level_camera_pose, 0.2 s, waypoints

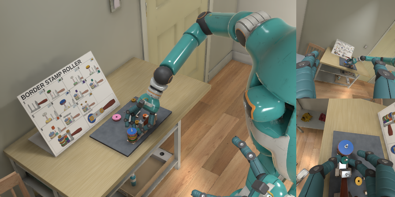R -94 943 1006, -48 80 -36, -81 -24 54, 26, tips 0 -18 148, 12 36 146, -12 13 148. L 124 601 501, -69 7 72, 63 -43 65, 126, tips 0 75 145, 12 -74 147, -12 -74 147. Base. Camera 993, -3 62 78, 100 5 0
R477736502452580464419476554026t500500500i500500500m500500500 L531650375431507572563457565126t500500500i500500500m500500500 B500500500

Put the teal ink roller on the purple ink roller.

R477736502452580464419476554032t500493498i500499500m500505499
